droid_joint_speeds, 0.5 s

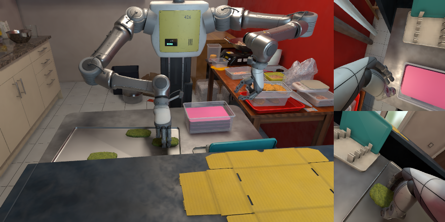R joints 50 41 -76 112 19 -79 89, 619 -99 30, 2 0 -100, 100 -3 2, 56, tips 12 12 134, 26 84 135, 7 84 135, -11 44 64. L joints 59 76 -63 131 94 -82 119, 463 245 163, -47 -54 -69, -39 -58 72, 16, tips 16 -35 135, 26 -67 135, 7 -67 136, -11 -44 71. Torso joints 841. Base. Camera 1420 -133 614, -87 4 -48, 5 100 -1

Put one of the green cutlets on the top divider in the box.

[0.14, 0.13, 0.05, 0.30, 0.19, -0.04, -0.17, 0.60, -0.002, 0.002, 0.000, 0.000, 0.000, 0.000, -0.001, -0.002, -0.002, 0.000, 0.002, -0.002, 0.00, 0.00, 0.00, 0.00, -0.01, 0.00, 0.00, 0.84, 0.000, 0.000, 0.000, 0.000, 0.000, 0.000, 0.000, 0.000, 0.000, 0.000, 0.000, 0.000, 0.002, 0.000, 0.000, 0.000]
